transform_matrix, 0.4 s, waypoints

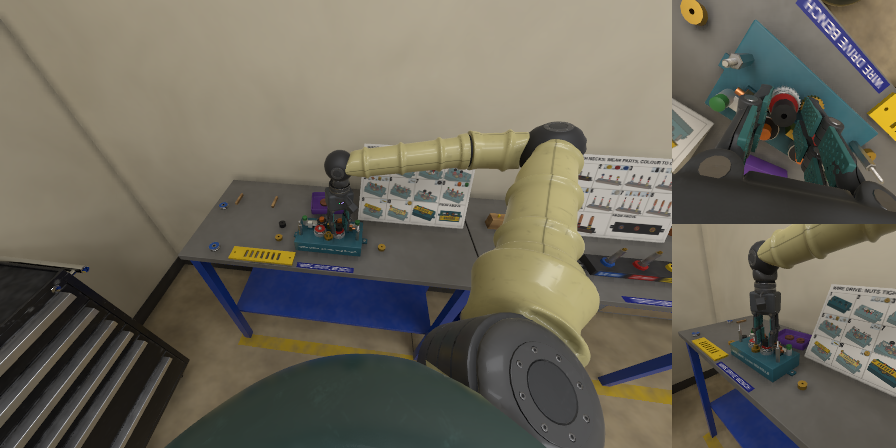R 598 -396 105, 0 0 -100, 33 94 0, 36. Base. Head -35 45. Camera 117 -47 700, 58 -41 -71, -57 -82 0
matrix: -0.944 0.331 -0.005 0.598 0.331 0.944 0.003 -0.396 0.006 0.001 -1.000 0.105; gripper: 0.036
base: 0.000 0.000 0.000
head: -0.611 0.786

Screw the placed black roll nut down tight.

matrix: -0.873 -0.488 -0.006 0.598 -0.488 0.873 -0.001 -0.397 0.005 0.002 -1.000 0.106
